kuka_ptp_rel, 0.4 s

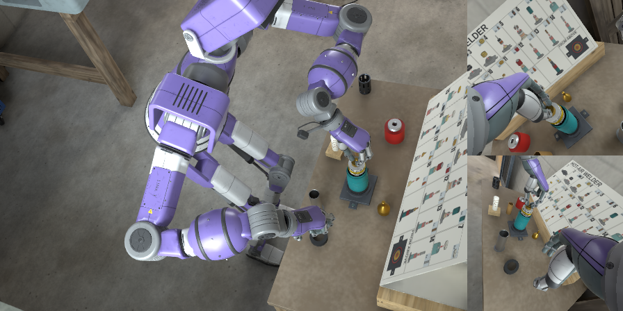R joints 4 69 19 127 82 -62 -19, 382 -293 183, 1 0 -100, 71 71 0, 58, tips 15 10 124, 24 84 126, 6 83 125, -10 40 66. L joints 94 19 -88 120 31 -95 87, 432 -52 170, 3 0 -100, -99 16 -3, 6, tips 15 -36 125, 24 -58 125, 6 -57 125, -10 -41 66. Torso joints 432. Base. Camera 709 -817 1527, -38 42 -82, 91 35 -23

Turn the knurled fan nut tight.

R: PTP_REL {A1 0.37, A2 0.25, A3 -0.25, A4 -0.14, A5 0.17, A6 0.06, A7 0.07}
L: PTP_REL {A1 3.11, A2 7.36, A3 -2.94, A4 0.71, A5 4.62, A6 20.42, A7 -18.44}
L: GRIP(6.8)
SET_torso({t1 -0.9})
